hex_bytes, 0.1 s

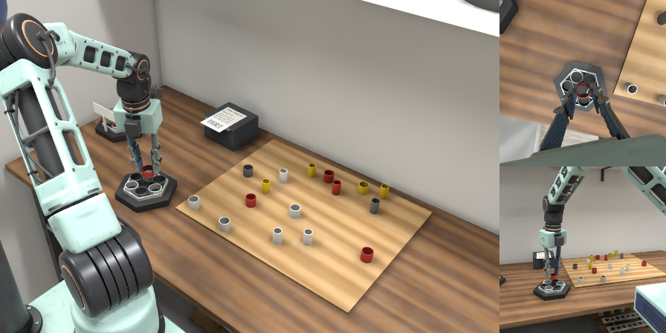R -248 815 1089, 2 100 9, 98 0 -18, 32. Base. Camera 907, 1 60 80, 100 -1 0

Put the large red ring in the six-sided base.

7F47E6836800800800CA6800800800
